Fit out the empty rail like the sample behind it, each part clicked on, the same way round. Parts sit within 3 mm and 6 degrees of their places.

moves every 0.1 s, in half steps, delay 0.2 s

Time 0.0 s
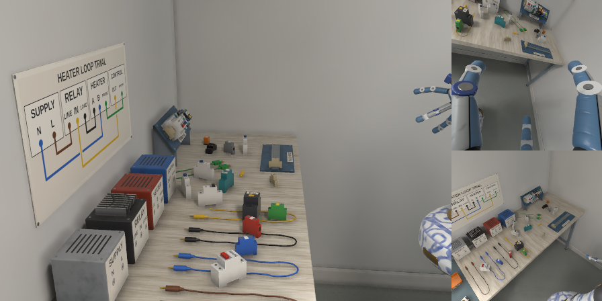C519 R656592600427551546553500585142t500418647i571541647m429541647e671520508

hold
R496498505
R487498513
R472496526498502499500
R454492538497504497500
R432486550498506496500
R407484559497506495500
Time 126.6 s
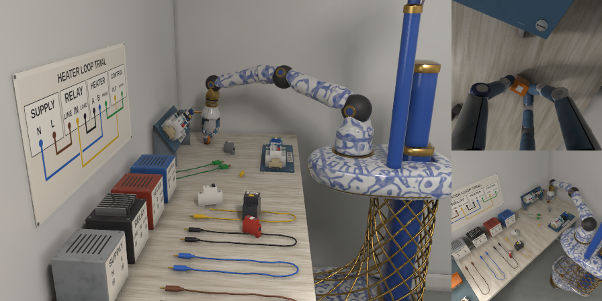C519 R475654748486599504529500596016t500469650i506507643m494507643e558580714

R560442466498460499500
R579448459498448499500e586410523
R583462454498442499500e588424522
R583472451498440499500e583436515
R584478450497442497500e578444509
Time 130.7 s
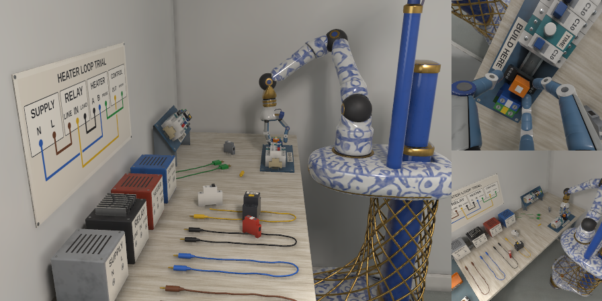C519 R547648706509598483401511507042t500451647i517509647m483510647e611546723

hold
R500488500
R500474500
R501464498502502501500
R506464499506502502500
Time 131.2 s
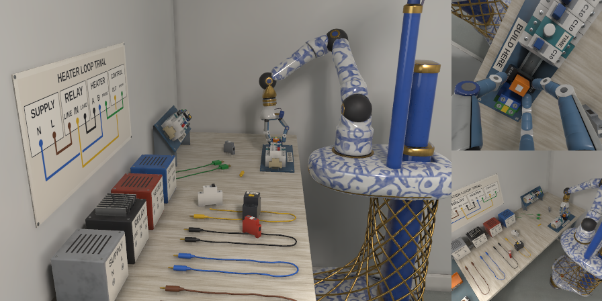C519 R547645706509598484401510507040t500455647i517510647m483510647e612545722

R512474497512502507500e525470469
R518488497518504509500e530464460
R521494496520504511500
R517496495517504508500
R511498496509502505500
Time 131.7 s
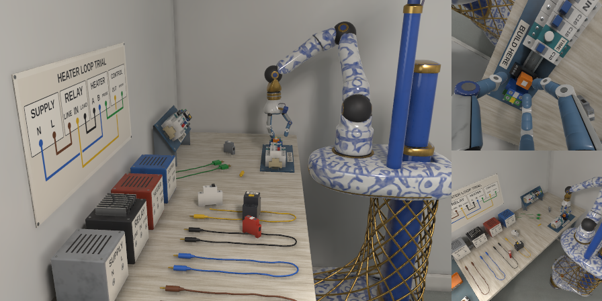C519 R550640706502600495401503511040t500455647i517510647m483510647e618536713

hold
hold
hold
Rt500489500i492495500m508495500
Ri490494500m510494500
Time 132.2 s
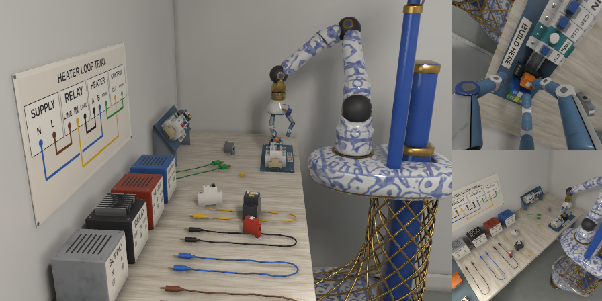C519 R551640706500600499401500512040t500455647i517510647m483510647e619534709

hold
hold
Ri498499499
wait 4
R500508500
R500518500
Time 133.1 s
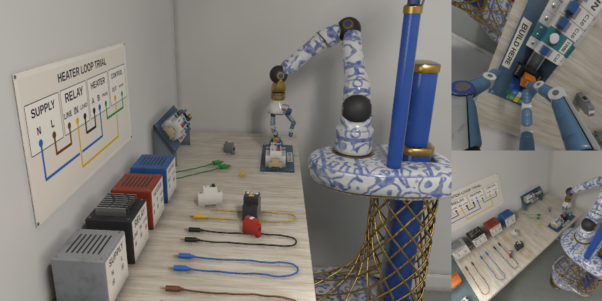C519 R551640706500600499401500512032t500444647i507504647m492504647e619534710

R500524500
R500526500
R501530498
R503534500i499503501m501502501
R506534499i499506503m502505503
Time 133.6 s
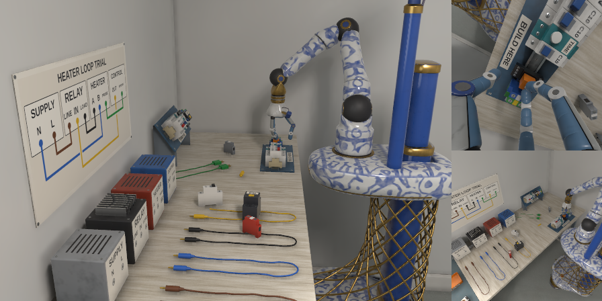C519 R550643706499600500401499512031t500444647i507502645m492502645e617534711

Ri499509505m504507504
Ri497510504m508507502
Ri496511504m510508502
R503532500
R500518503
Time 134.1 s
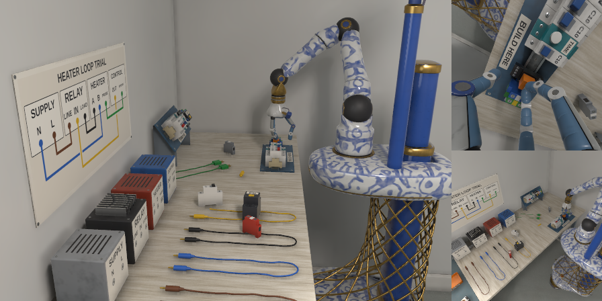C519 R551643706499600500401499511029t500444647i506502645m496503645e617534710

R492504504500504497500i501502501m496502501
R460482509500514500500e477506507
R425462514500526500500m497501500e456508511
R405458519500534500500e437514511
R398470521501538498500m501499500e424520511
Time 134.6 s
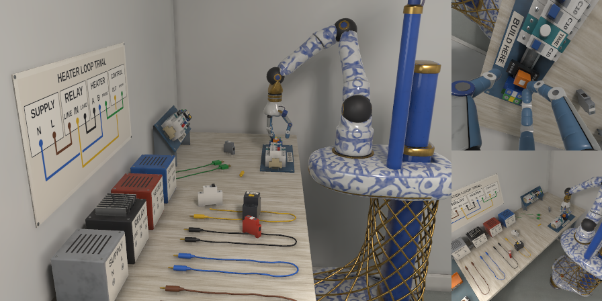C519 R543639707500600499402500521033t500444647i507504647m492505647e613535711

R394482520501538498500e418528513
R394490520502538501500e414534511
R394498520502538501500e414540508
R394504520502538501500e412548504
R394514520503538503500e412554501
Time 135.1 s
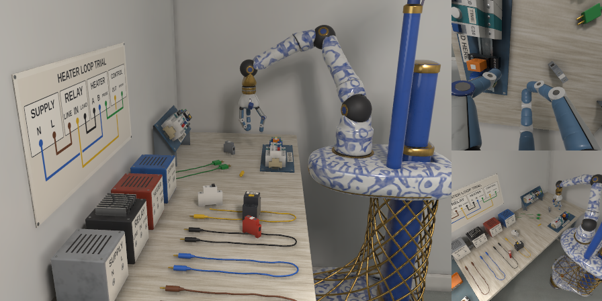C519 R516634712501600499415502553032t500444647i507504647m493504647e591544714

R403524519503534503500
R433530513503524503500
R468532508
R492520504
R499508502500500503500
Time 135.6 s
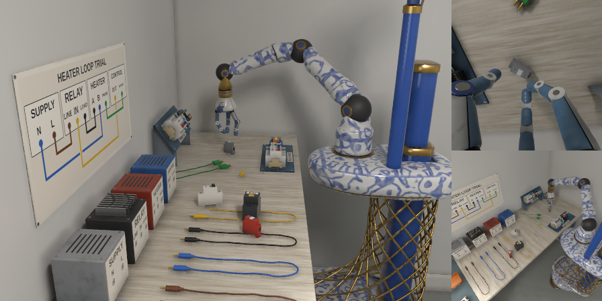C519 R496640716501600499430501572032t500444647i508504647m493504647e573556714

R500500500
hold
R500502500
R500516500
R501534498
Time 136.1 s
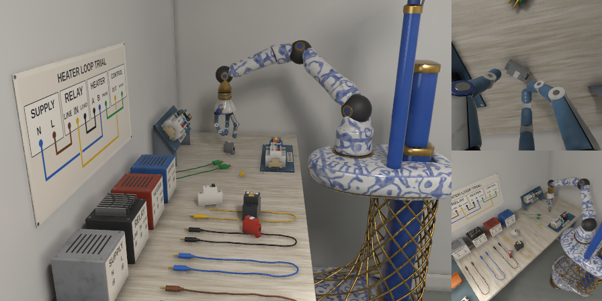C519 R495642716500600500430500572032t500444647i508504647m493504647e573556714

R501542498502502501500
R500540497
R500526497500500500500
hold
hold
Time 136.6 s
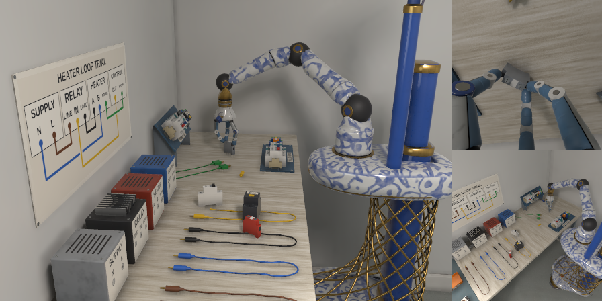C519 R495650716500600500431500572032t500444647i508504647m493504647e572559715

Ri499500500m501501499
hold
Rt500513500i492495493m508496493
Rt500518500i489494491m511494491
Ri490494491m511494491
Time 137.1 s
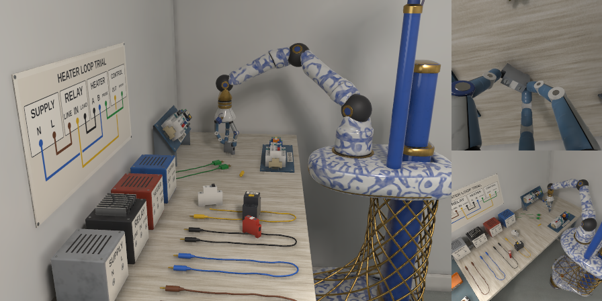C519 R495650716500600500431500572029t500447647i507503646m494503646e572559715

Rt500523497i489494490m511494490
Rt500527496i488493490
Ri488493490m511493490
Ri485489487m512490490
Ri482485484m517484484
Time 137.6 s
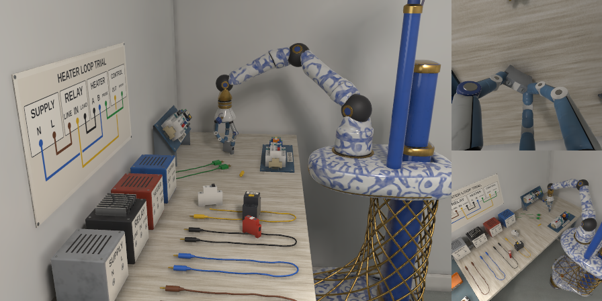C519 R495650716500600500431500572025t500457648i506507644m494507643e572559715

hold
hold
R502486501
R507468501500498500500
R530446498500488500500e537466502
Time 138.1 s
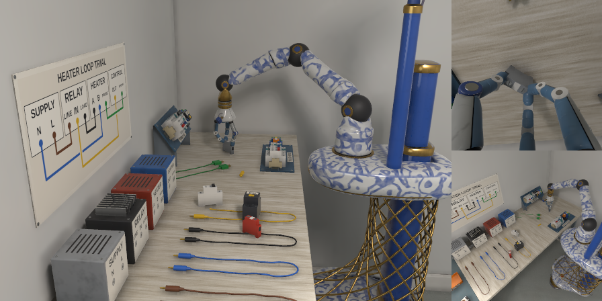C519 R496648716500600500431500572024t500456648i505506643m494506643e572559715

R555434495500478500500e562450503
R576436494500470500500e577442500
R587448490498464499500e582444497
R594462491500462497500m518485484e585448496
R596470492500462497500e586454492
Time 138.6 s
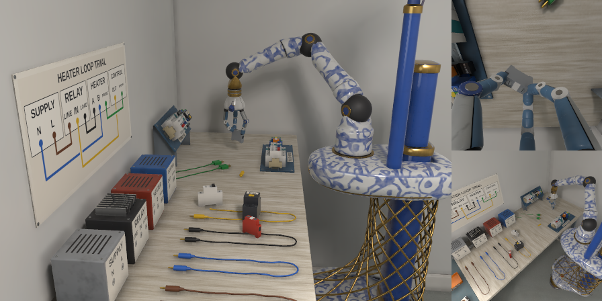C519 R510635715499600501418499557024t500456648i505506643m494506643e588546715

R596476492498460499500
R599482492497460497500
R600490490498460496500e586468482
R594498491500460497500e581476483
R572504494498470499500e560488489
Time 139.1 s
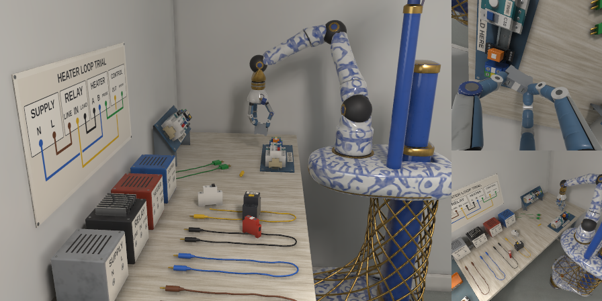C519 R535630713500600501403500525024t500456648i505506643m494506643e610535711

R544510497498482499500
R518508499
hold
hold
hold
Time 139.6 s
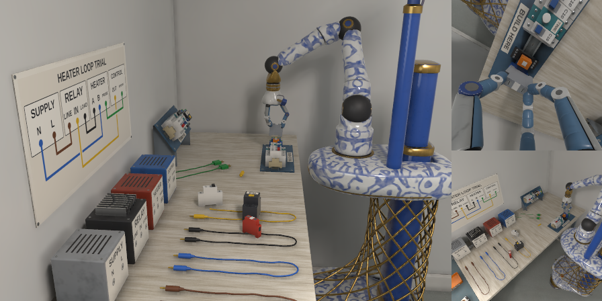C519 R546631712500600501400500510024t500456648i505506643m494506643e619533709

R500504497503500497500
R501512493505498497500
R499522492508498496500
R501528493508500496500
R501532498505500497500
R500532503
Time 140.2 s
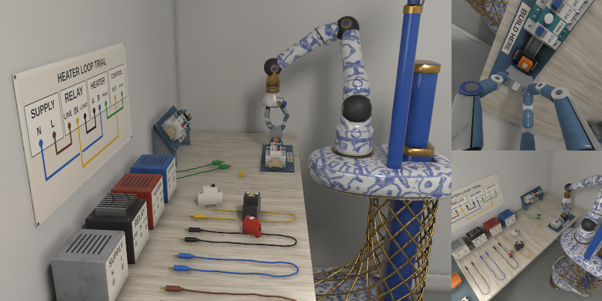C519 R546635711502600505400502509024t500456648i505506643m494506643e615533708

R500534503
R500534503
R500528500499500502500
R500518500
R500508500
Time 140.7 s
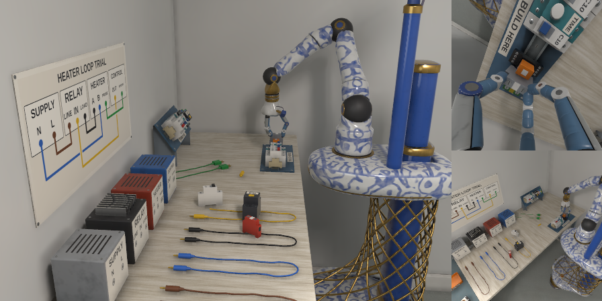C519 R546644711504600506400503509024t500456648i505506643m495506643e611535711

hold
R500502500t500523495i483486485
hold
R500502500498500499500
R499504502495500493500
R495510503492502491500
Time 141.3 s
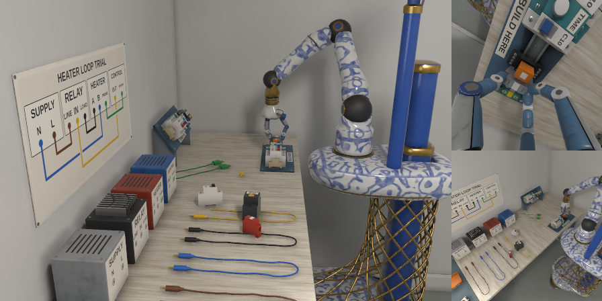C519 R546645711503600505400503509024t500455648i505506643m494506643e611536712

R496518502492502494500e486526530
R497524500495500496500
R501528498
R500528497
R501530498
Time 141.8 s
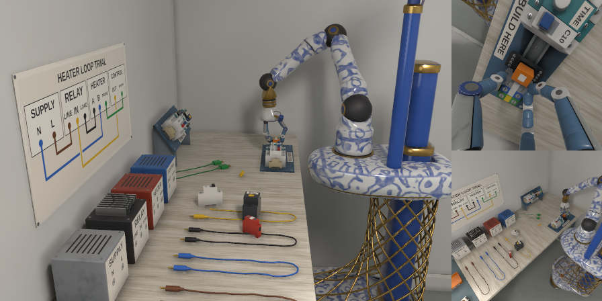C519 R545649712508600500401508509024t500455648i505505642m495505642e607541718

R503534500
hold
R506530499
R506518499
R504506501
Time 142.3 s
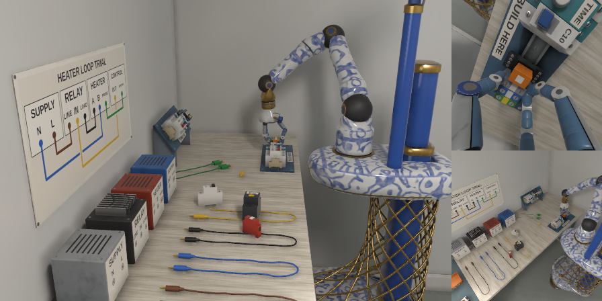C519 R545650712509600501401509509024t500453648i505504641m494504641e606541718

R503498500
R503492500
R501492498
hold
hold
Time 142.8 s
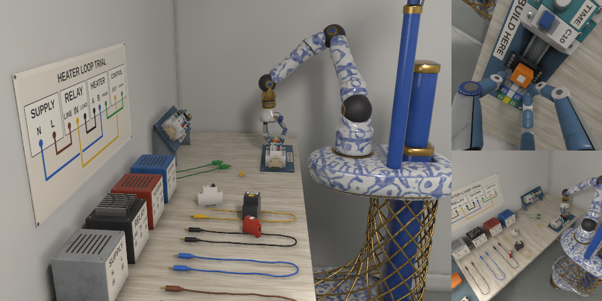C519 R545649712508600500401508509024t500455648i505506642m495505642e607541717

Rt500488500i499496503m502496503
Rt500475498i501497504m500498504
Rt500464493i501499503m499499503
Rt500484497
Rt500507500
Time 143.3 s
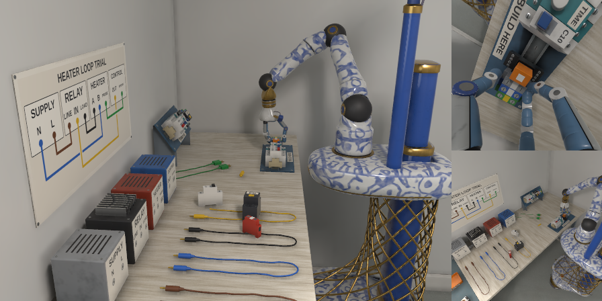C519 R545648712508600500401508509040t500431646i506505646m493505646e607540717

Rt500517502i501498500m500498500
Rt500513502i502497501
Ri502496501m500497501
Ri503495501m500496501
Rt500501500i503494500m500495500
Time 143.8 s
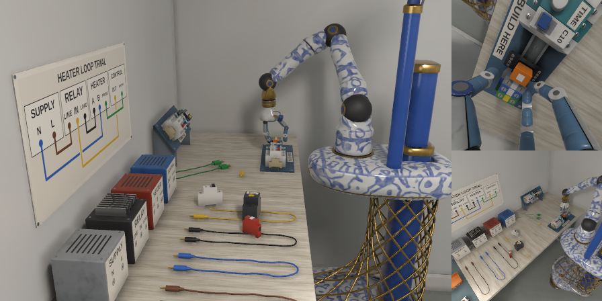C519 R545648712508600500401508509034t500442647i506505647m493505647e607540717

Ri503494500
hold
R506500499
R498490499
R492478491e503498497
R485460455500502500500i497503498m500501498e496484479
R479450417500506500500m501504498e490470458
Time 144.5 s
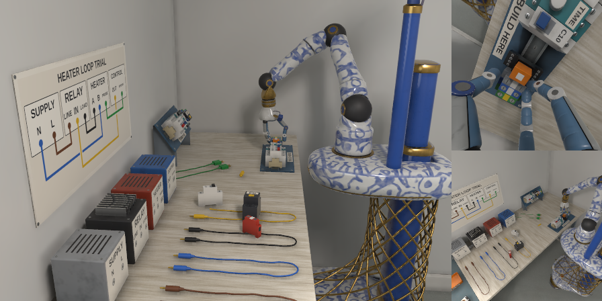C519 R544647711508600500401508509034t500443647i510501648m492502648e607540716

R478454390500512500500t500501500i498504500m500503500e477466448
R477468382499514502500e470472451
R477478379499518502500e465478451
R475482378499522502500e460482450
R475484378499528502500e458486451
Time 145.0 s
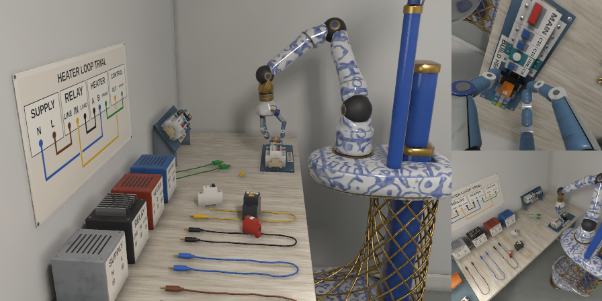C519 R540637688507600500402507517033t500443647i507504647m492504647e601532704

R477488379499530502500
R477490379499532502500
R475492380497534503500
R475492380497538503500e452502451
R477494382499540502500e451508453
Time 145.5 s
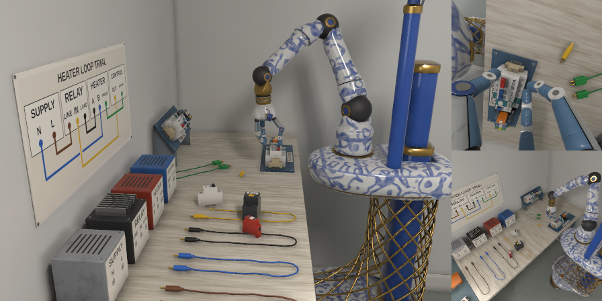C519 R534633656506600499409506542033t500443647i507504647m492504647e590529689

R477496384499542502500e450510447
R477498384500542503500e453510444
R479498386499544504500e454512440
R478500387500546503500e455516438
R478500390500548503500e457520435
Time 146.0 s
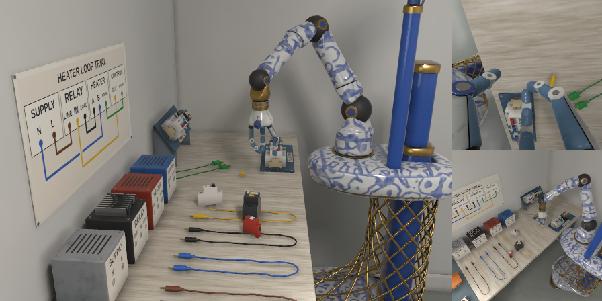C519 R528632626504600498431505572033t500443647i507504647m492504647e577532675

R480500391500550503500e460524432
R480502391502552504500e464526427
R480504394502552504500
R479506396502552504500
R480508397500554503500
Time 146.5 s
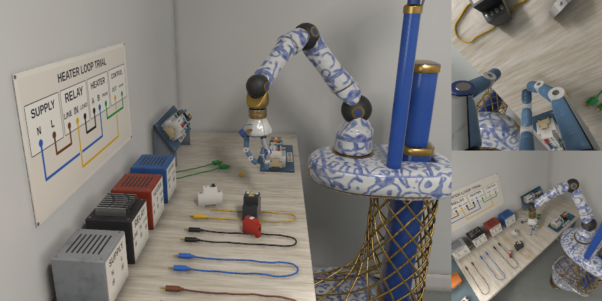C519 R523632597502600498469503595033t500443647i507504647m492504647e566539656

R480512397500556503500
R481516405500552503500
R485518429500540503500e484542441
R490518458500524503500
R494510485500512503500
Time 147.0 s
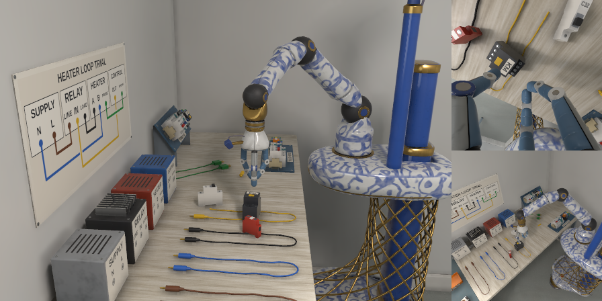C519 R519635571501600499515501599033t500443647i507504647m492504647e560550635

R498504496
hold
hold
hold
hold
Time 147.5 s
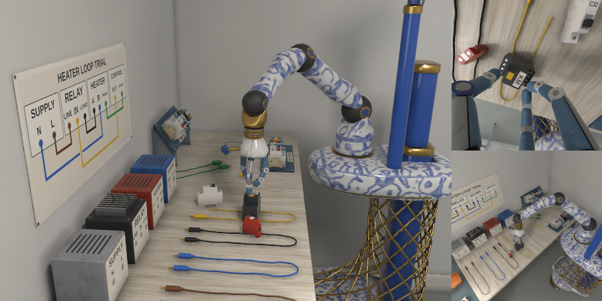C519 R518638567500600500523500597033t500443647i507504647m492504647e560552633

R504508498500498500500
R505518497
R504530498
R501538498
R500536500
R500526500
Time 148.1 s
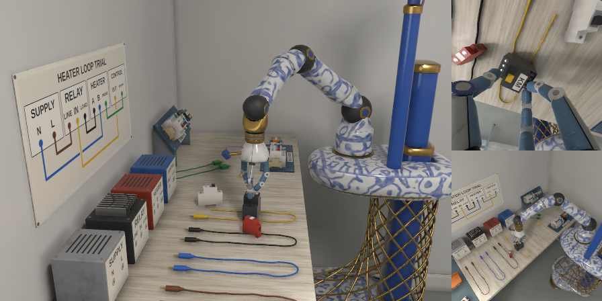C519 R518643567500600500522500597033t500443647i507504647m492504647e559553632

R502514501
hold
hold
hold
Rt500519499i490494491m511494491
hold
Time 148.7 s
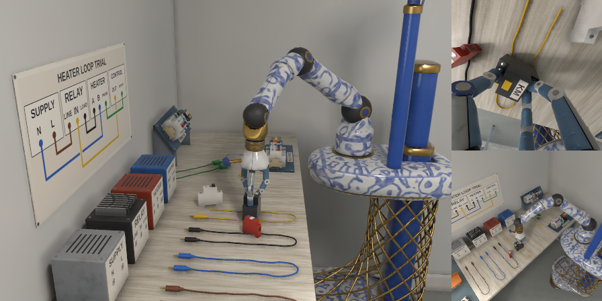C519 R518647567500600500522500597033t500443647i507504647m492504647e558554632

Rt500516499i490495491m511494491
Rt500523497i489494490m511494490
Rt500528495i488493489
Ri488492490m511492490
Ri482486484m517486485
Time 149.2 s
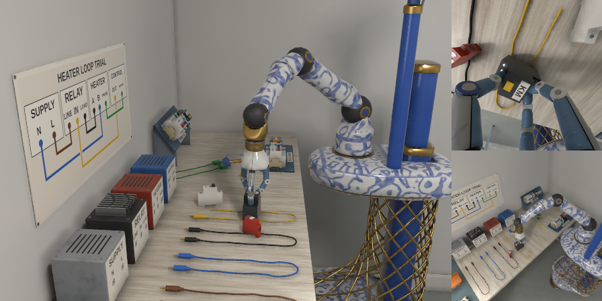C519 R518647567500600499522501597024t500456648i506506644m495506643e558554632

Rt500522495i482484484m517484485
hold
hold
R500484503501498498500t500523495m516485485
R501466511501494498500
R507446542500484500500
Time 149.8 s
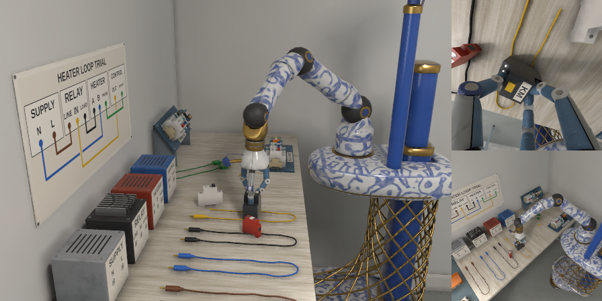C519 R519646567500600500522500598024t500456648i506507643m495507643e558554632

R516438577500472500500e524440573
R521444599498464499500e530436588
R522456607498462499500e537442588
R522466610501460498500e545448582
R524470611501458498500e548452577
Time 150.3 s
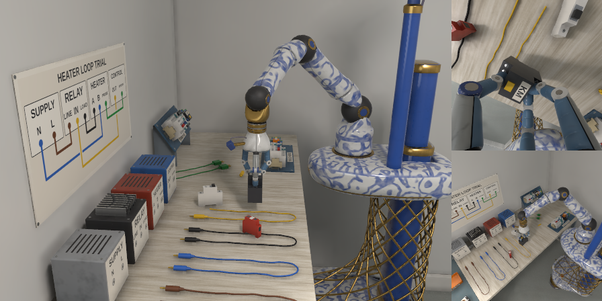C519 R522634583500600499501501600024t500456648i506506643m495506643e565540649

R524474611501458498500e553456571
R522476613501460498500e560460566
R524480614501458498500e563464558
R524482614501458498500e567468551
R524484614501458498500
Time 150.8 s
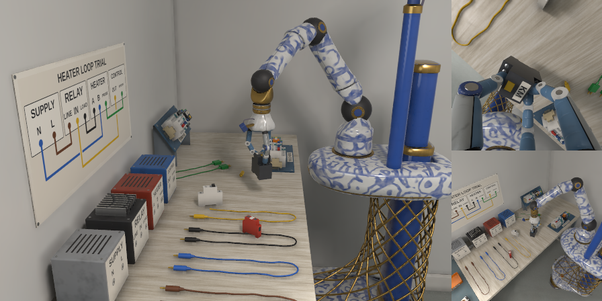C519 R527628612499600499465500594024t500456648i506506643m495506643e580529667

R524484614501458498500
R524486611500458497500
R524488614500458497500
R524490614500458500500e564484497
R524490614500458500500
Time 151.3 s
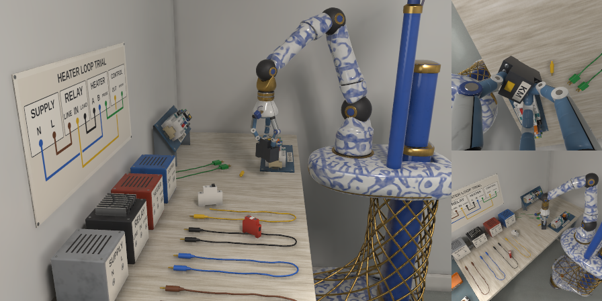C519 R533624641500600499433501574024t500456648i506506643m495506643e599522673

R525492612501458498500
R524492611501458498500
R524494611501458498500
R525496612501460498500
R525502615501460498500
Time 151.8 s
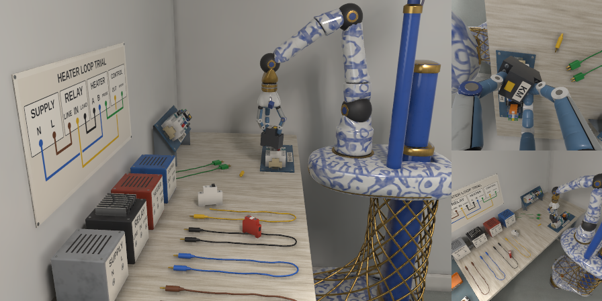C519 R539623673500600499408500540024t500456648i506506643m495506643e610520668

R523504608500460500500
R517508581500470500500
R511510550503482500500
R505506522503490500500
Re502502514
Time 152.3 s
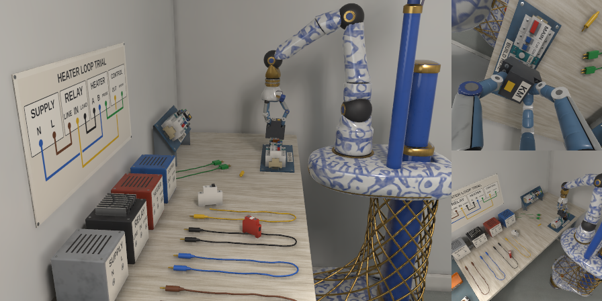C519 R544624695500600498401500513024t500456648i506506643m495506643e611521676

R499498502
hold
hold
hold
hold
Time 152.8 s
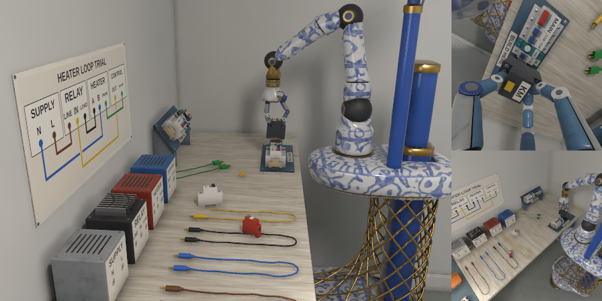C519 R544625697500600499401500510024t500456648i506506643m495506643e611521678

R499502502497502495500
R497508503493502489500
R494516508491502485500
R494522508493502484500
R497528503494502488500
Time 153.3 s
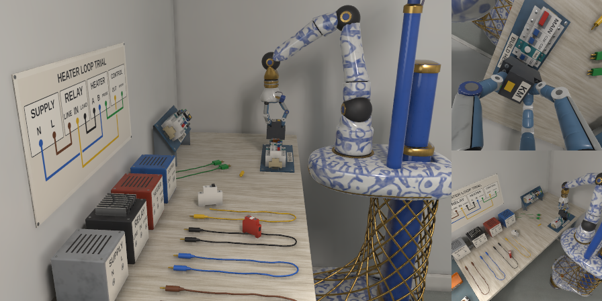C519 R544627698506600495401507511024t500456648i506506643m495506643e609523687

R498532499
R501534496500500500500
R501536496
R500534497
R500532497
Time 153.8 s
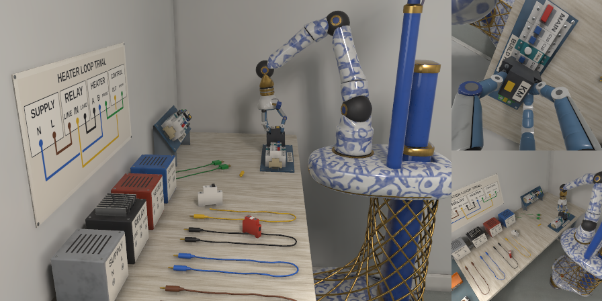C519 R543636698511599493401512512024t500456648i506506643m495506643e603528696

R500526497
R500520497
R500510500
hold
hold
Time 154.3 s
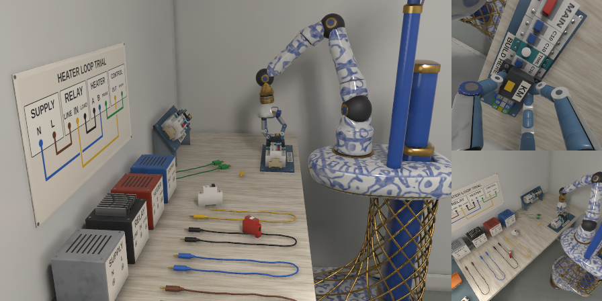C519 R543643698511599493401512512024t500456648i506506643m495506643e600530699

hold
R504500498505500504500
R508504496508500509500
R507512495507500508500
R503520497
R500526497
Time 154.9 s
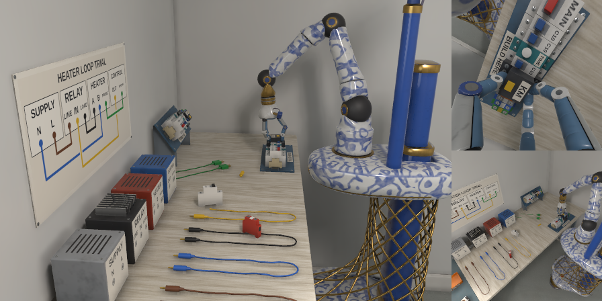C519 R544644697506600497401507512024t500456648i505506643m495506643e601528696

R500524497
R501530498
R501534498
R503534497500502503500
R503530497i483487486
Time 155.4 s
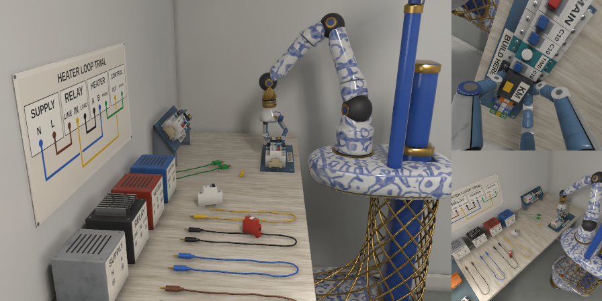C519 R544646697508600497401508512024t500455648i505505642m495505642e599530698

R504518498t500526495e506504505
R504506498
R503498497
R501492498
R501492498
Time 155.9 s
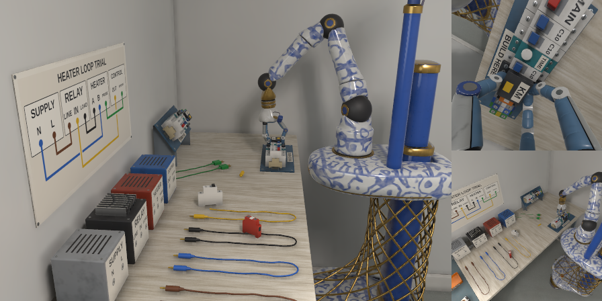C519 R544646697508600497401508512024t500456648i505506642m494506642e600530698

hold
hold
Rt500487500i499495502m502495502
Rt500472497i501497503m500496503
Rt500464494i501498503m499497503
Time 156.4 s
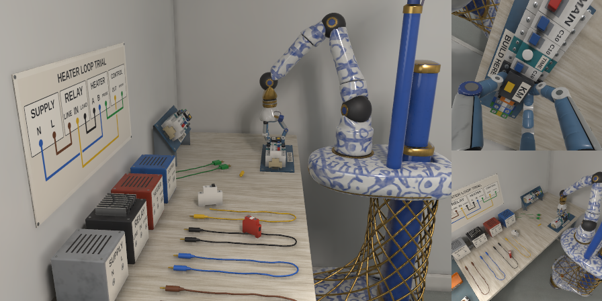C519 R544646697507600497401507512024t500456648i505507643m494507643e601529697

Rt500482496m500498501
Rt500504501i500497501m500496501
Rt500514503i500495500m500495500
Rt500512502i500493499m500493499
Rt500507501i500493499m500492499
